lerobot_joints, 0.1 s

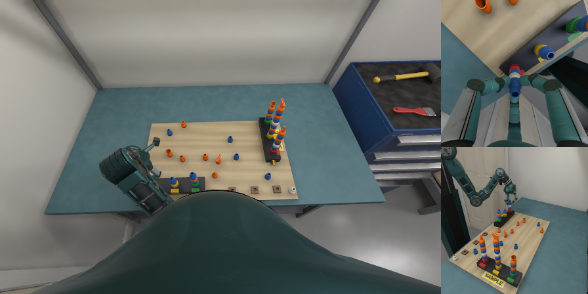R joints -46 13 128 -17 -103 -164, 357 241 130, 0 0 -100, -94 -34 0, 18, tips 0 -16 150, 16 9 150, -15 8 150. Torso joints 721. Base. Camera 96 -5 750, 51 -3 -86, -5 -100 0
{"j1.pos": -45.7, "j2.pos": 12.8, "j3.pos": 127.7, "j4.pos": -16.6, "j5.pos": -102.9, "j6.pos": -163.6, "grip.pos": 12, "thumb_x.pos": 0.0, "thumb_y.pos": -16.4, "thumb_z.pos": 150.5, "index_x.pos": 15.6, "index_y.pos": 9.0, "index_z.pos": 150.4, "middle_x.pos": -14.5, "middle_y.pos": 8.4, "middle_z.pos": 150.4, "t1.pos": 720.9, "forward.pos": 0.0, "left.pos": 0.0, "turn_left.pos": 0.0}

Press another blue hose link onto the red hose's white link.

{"j1.pos": -45.4, "j2.pos": 11.4, "j3.pos": 125.6, "j4.pos": -16.2, "j5.pos": -100.3, "j6.pos": -163.0, "grip.pos": 13, "thumb_x.pos": 0.0, "thumb_y.pos": 11.3, "thumb_z.pos": 133.4, "index_x.pos": -18.2, "index_y.pos": -10.9, "index_z.pos": 123.5, "middle_x.pos": 19.4, "middle_y.pos": -11.6, "middle_z.pos": 122.5, "t1.pos": 720.0, "forward.pos": -0.2, "left.pos": 0.0, "turn_left.pos": 0.0}
